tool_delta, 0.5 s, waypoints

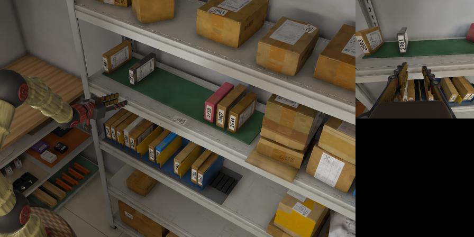R -247 1073 1311, 56 34 75, 80 0 -60, 39. Base. Camera 1483, 0 67 75, 100 0 0

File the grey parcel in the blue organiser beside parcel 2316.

R568444545499501501500 B500500500
